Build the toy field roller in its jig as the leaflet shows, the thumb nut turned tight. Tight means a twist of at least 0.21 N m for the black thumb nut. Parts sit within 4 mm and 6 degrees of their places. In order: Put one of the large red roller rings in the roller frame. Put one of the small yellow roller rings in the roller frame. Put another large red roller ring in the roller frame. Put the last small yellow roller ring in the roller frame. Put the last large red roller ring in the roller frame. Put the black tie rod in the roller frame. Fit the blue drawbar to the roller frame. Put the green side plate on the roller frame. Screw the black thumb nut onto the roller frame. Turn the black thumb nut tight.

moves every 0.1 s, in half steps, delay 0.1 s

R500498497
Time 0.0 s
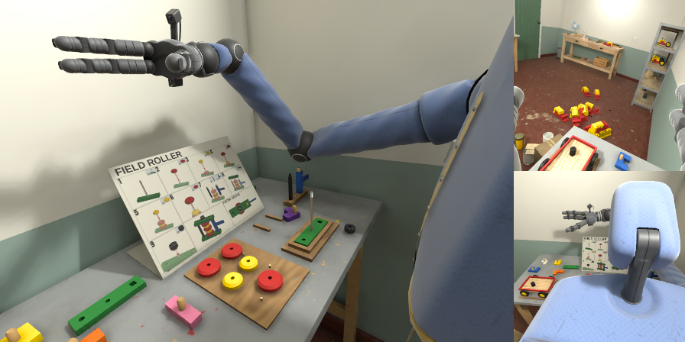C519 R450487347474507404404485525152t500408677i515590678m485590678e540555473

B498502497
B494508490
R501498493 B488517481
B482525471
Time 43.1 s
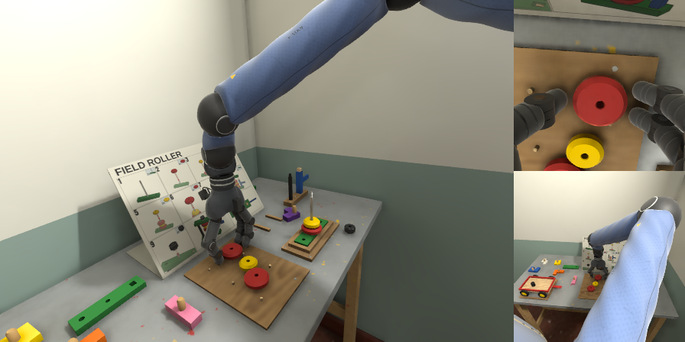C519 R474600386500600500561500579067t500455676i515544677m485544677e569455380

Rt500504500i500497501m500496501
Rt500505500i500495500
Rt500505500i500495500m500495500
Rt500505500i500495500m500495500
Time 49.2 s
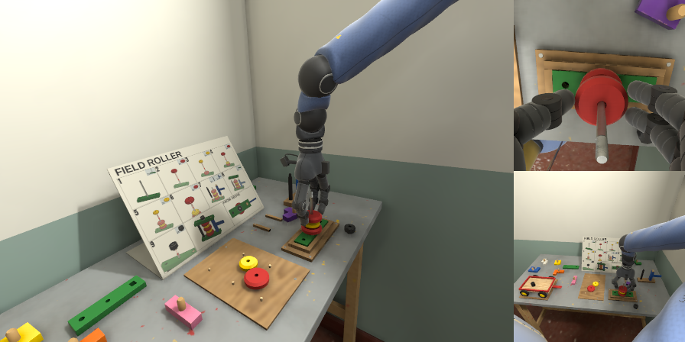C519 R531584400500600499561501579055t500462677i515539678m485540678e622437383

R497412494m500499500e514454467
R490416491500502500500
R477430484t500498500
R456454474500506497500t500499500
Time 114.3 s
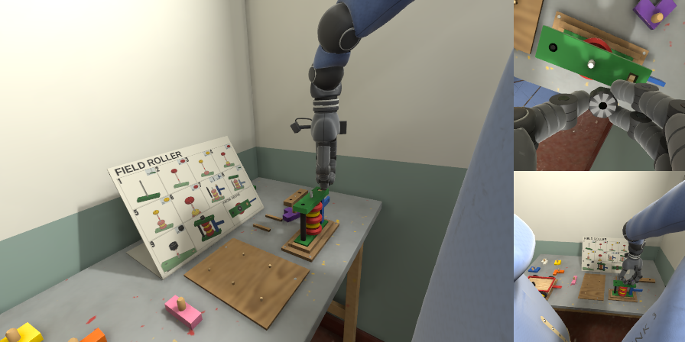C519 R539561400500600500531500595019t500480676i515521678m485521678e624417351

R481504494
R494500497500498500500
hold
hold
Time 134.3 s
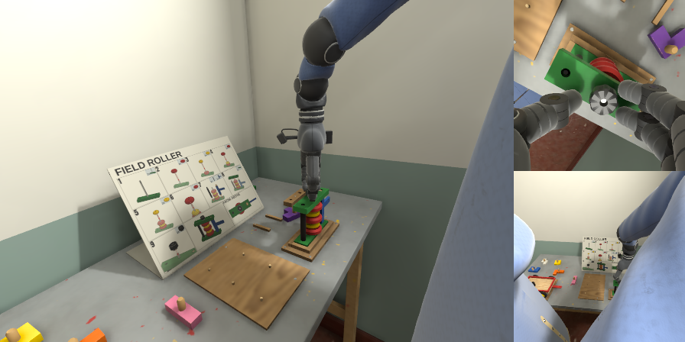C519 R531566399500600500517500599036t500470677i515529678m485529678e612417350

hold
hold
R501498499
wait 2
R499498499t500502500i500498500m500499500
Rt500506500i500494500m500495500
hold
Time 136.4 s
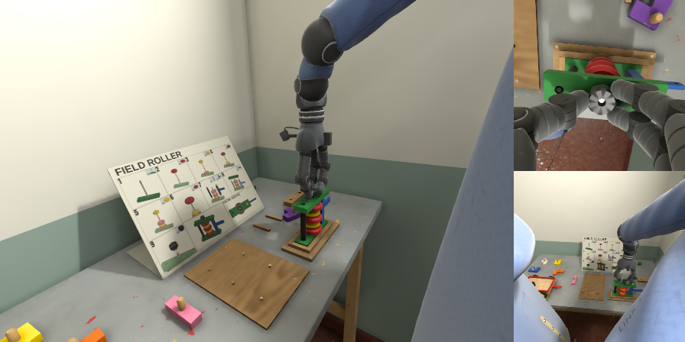C519 R531567400500600499566500575019t500479677i515521678m485520678e617422355

R499498499501604499500
R497498500501602499500
R497498500501602499500t500513495
R500498500500604500500
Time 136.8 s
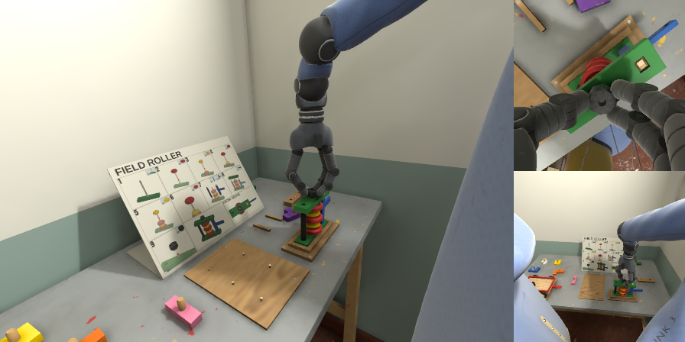C519 R531567400500600500600500507019t500479677i515521679m485519678e624430362

R500498500500604500500e520538526
R500498500500604497500
R499498499500600497500
R500500497500598500500
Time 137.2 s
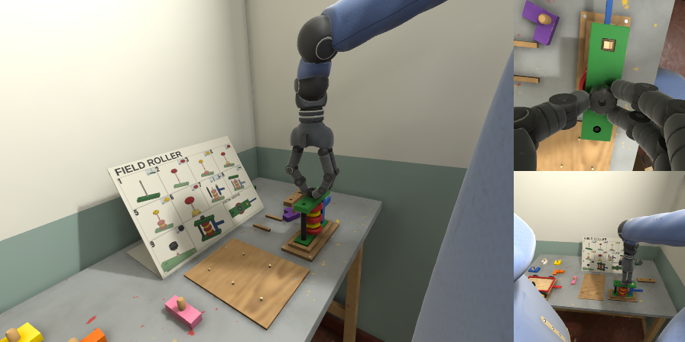C519 R531567400500600500576500435019t500479677i515521679m485520678e629439368

R501498499500598500500
R501498499501598499500e511534518
R500498497501598499500
R499498499501598499500
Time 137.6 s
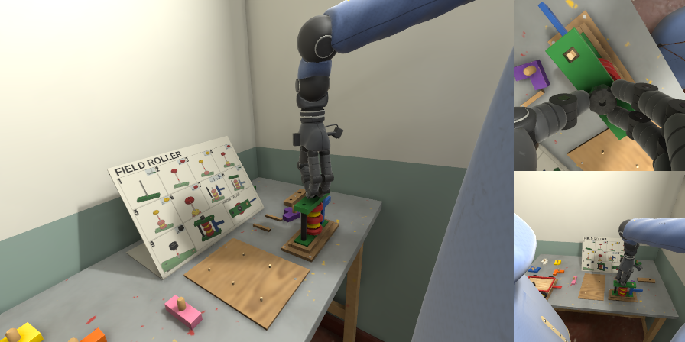C519 R532567400500600500512500401019t500479677i515521679m485520678e633447373

R500498497499598499500
R500498497499600499500e509534517
R500498497500598500500
R498498496501598499500
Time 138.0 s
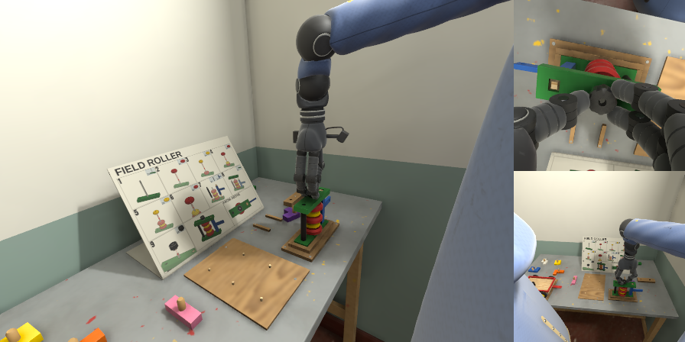C519 R532567400500600500441499419019t500479677i515521679m485520678e635455377

R500498497501596499500e505530513
R498500496500592500500
R498498496500588500500e503516506
R500498497499586499500e496490496
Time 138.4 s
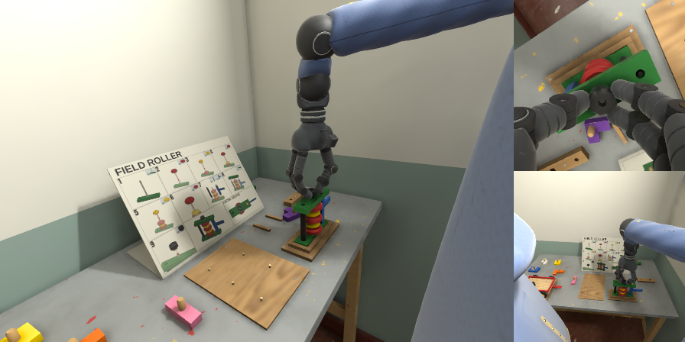C519 R532567400499600500403499477019t500479677i515521679m485520678e637461379

R498498496499588499500e497494497
R497498494500588500500
R498498496500586500500e500506503
R500498497501584499500e496486496
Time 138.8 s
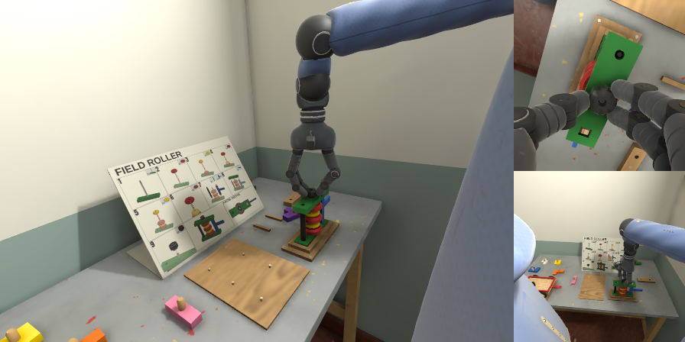C519 R532567400500600500409500541019t500479677i515521679m485520678e637462379

R497498497501560499500
R497498497500526500500
Rt500511496
Rt500510496i500490496
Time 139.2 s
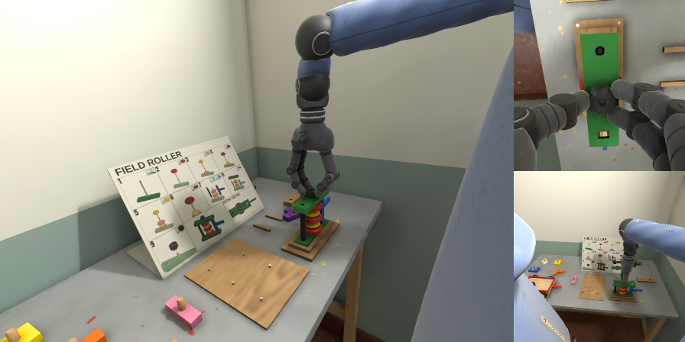C519 R532567400500600500429500570019t500479677i515521679m485520678e636460379

Rt500508497i500491497m500494498
Rt500507498i500492498
Rt500504499i500497499m500498499e498490496
R497498497500498500500t500501500i500501500m500501500e495478490
Rt500499500i500502500m500502500e497482492
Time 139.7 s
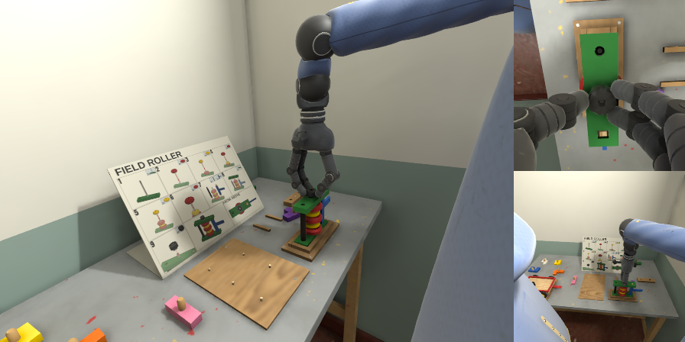C519 R532567400500600500429500570020t500478677i515521679m485519678e636459379

R500498497t500497500i500503500m500503500
R499498499500490500500t500496500i500504500m500504500e498488496
R500498500500474500500t500493500i500506500m500507500e498490496
R500498500500448500500
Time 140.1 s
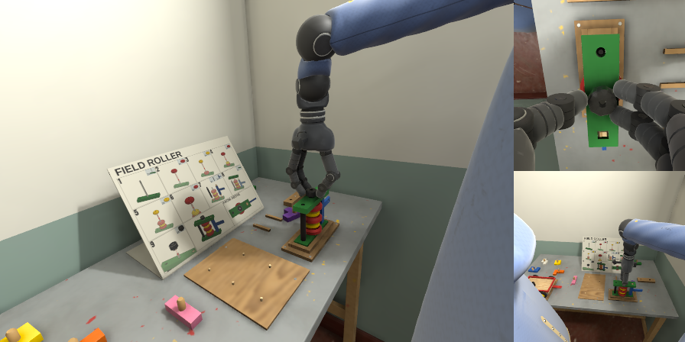C519 R532567399500600500426500567026t500476677i515524679m485523678e635456377

R500500500500422500500i500503499m500504500
R499498499500408500500t500499499
R499496499500402500500
R500498500500400500500e491468483
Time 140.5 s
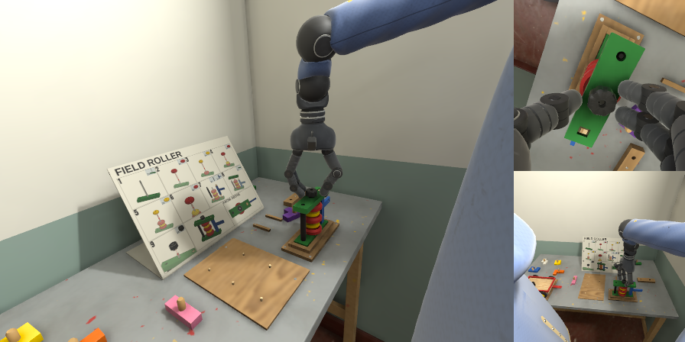C519 R532567400500600500402500521036t500470677i515529678m485529678e634452375

R500498500500400500500
R499498499500400500500e489466482
R499496499500400500500
R500498500500400500500e486464479
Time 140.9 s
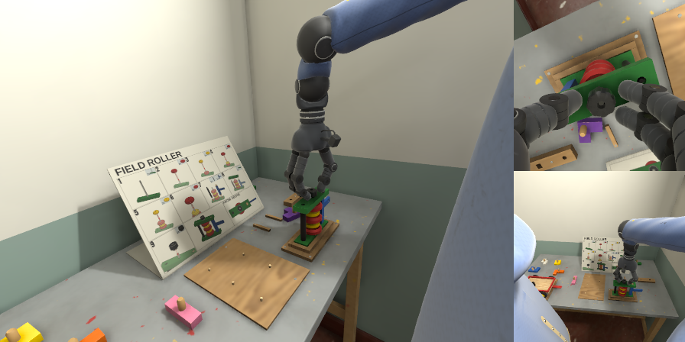C519 R532567400500600500414500448036t500470676i515529678m485529678e631444371

R497498500499400501500
R499498499499400501500e482466478
R499498499500400500500
R497496497501400501500
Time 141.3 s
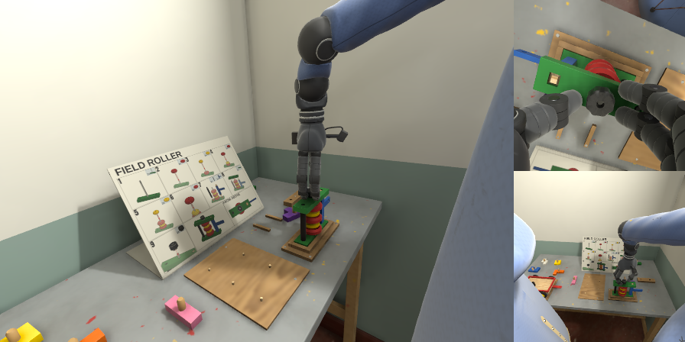C519 R532567400500600499474499404036t500470676i515529678m485529678e627436366

R497498497500400500500e479466475
R499498499500400500500
R499498499499398501500e473464470
R498498496499396501500
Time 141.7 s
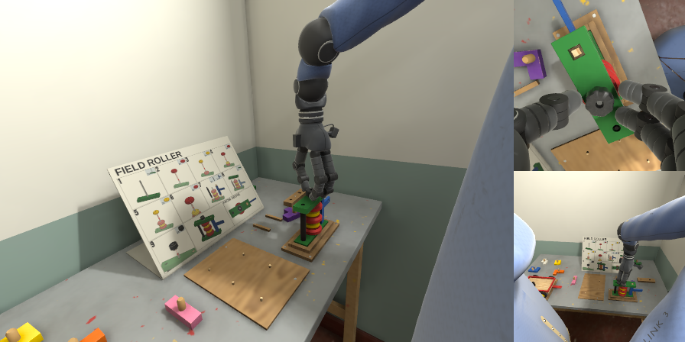C519 R531567400501600500547500412036t500470676i515529678m485529678e622428360

R498496496500394503500
R500498497501396501500
R500498497500402500500e469472469
R498498496499410501500e481484482
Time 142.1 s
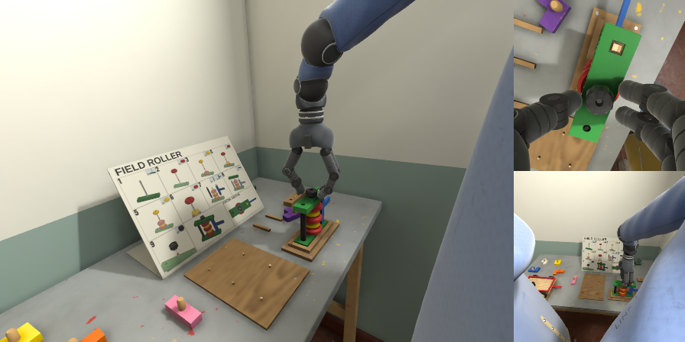C519 R531567400500600500596500471036t500470676i515529678m485529678e615420353

R500496497499416501500e506504505
R501498499500416500500e506504505
R501500499500416500500e506506505
R498498496500416500500e500500500
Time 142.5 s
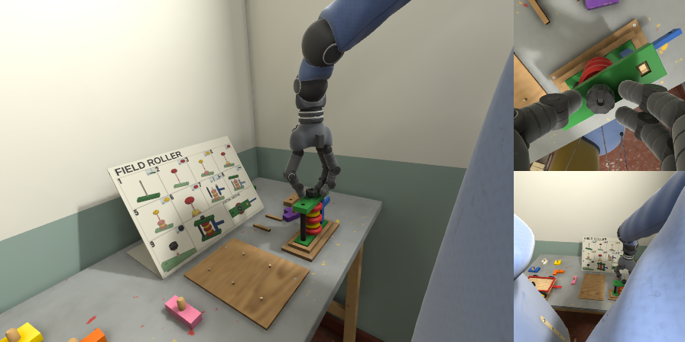C519 R531567400500600500593500536036t500470676i515529678m485529678e613418351

R500498497499416501500e506504505
R500498497500416500500e501500501
R501498499500416500500e504504504
R500498497500420500500e501502501
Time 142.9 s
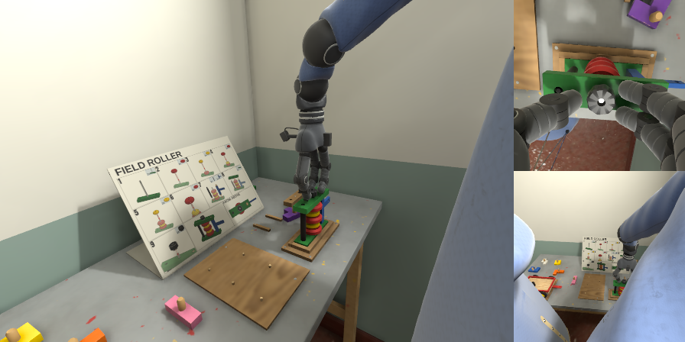C519 R531567400500600500554500584036t500470676i515529678m485529678e613418351

R500498497500448500500
R500498497500480500500
hold
hold
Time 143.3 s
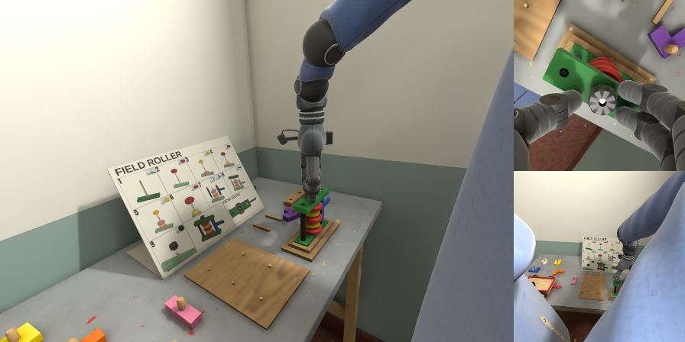C519 R532567399500600500517500599036t500470676i515529678m485529678e613418350

Rt500503500i500497500m500497500
Rt500504500i500495500m500495500
Rt500504500m500495500
Rt500504500i500495500m500495500
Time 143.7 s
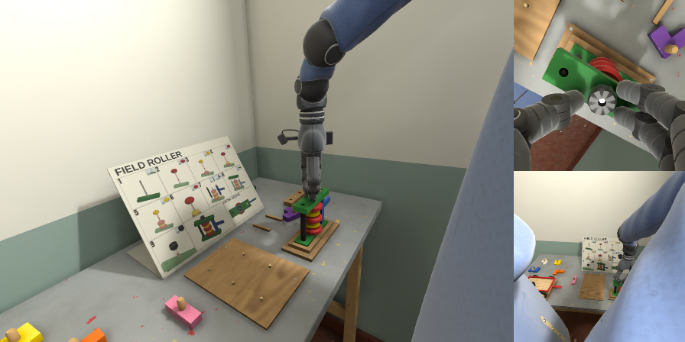C519 R532567399500600500517500599030t500473676i515526678m485526678e613418351

Rt500504500i500495500m500495500
Rt500504500i500495500m500495500
Rt500504500i500501500m500495500
Rt500499500i500501500m500495500
Rt500502499i500497499m500498499
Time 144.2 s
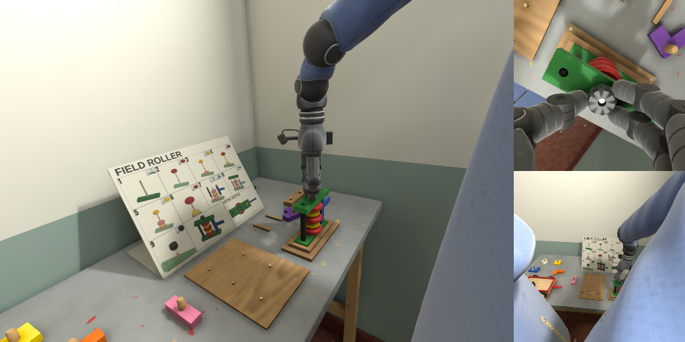C519 R532567399500600500517500599022t500477677i515523678m485520678e613418351

Rt500506498i500492498m500496498
R499498499500504500500t500507498i500493498m500496498
R499498499500540500500t500507498m500495498
R499496499500580500500t500508497i500494498m500494498
R499498499500598500500i500493498
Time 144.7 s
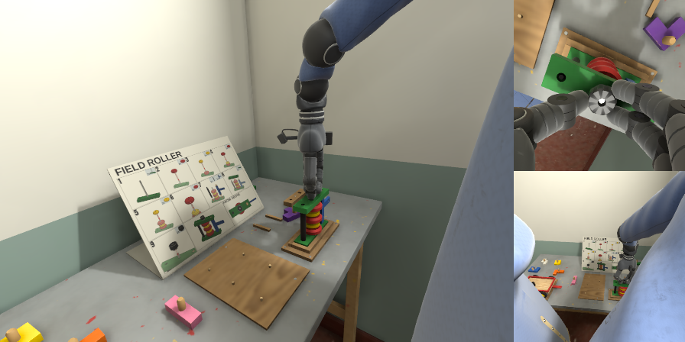C519 R532567399500600500537500593020t500478676i515522678m485519678e614419352

R499498499501602499500t500510497i500492498m500493498
R497496497501604499500t500511496i500492497m500492497
R497498500501604499500
R497498500500604500500i500491497m500491497e523538532
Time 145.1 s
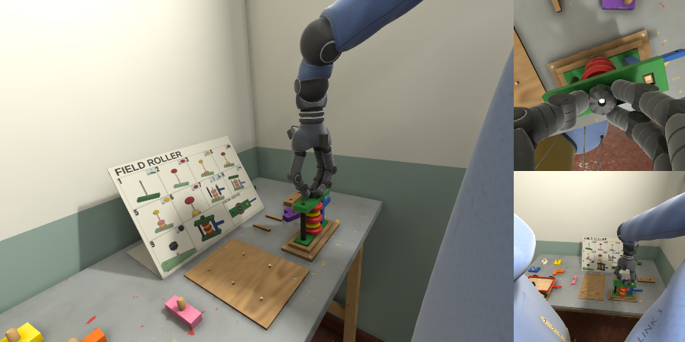C519 R531567400500600500591500541019t500478676i515521678m485519678e622427359

R500498500500604500500
R500496500501602499500
R500498500501602499500
R500498500501602499500
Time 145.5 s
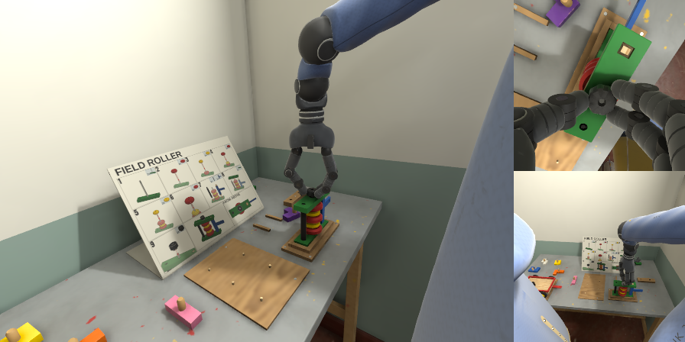C519 R531567400500600500594500465019t500478676i515521678m485519678e627435366

R499498499499600499500e515538522
R500498497499600499500
R501498499501600499500
R500496500501598499500
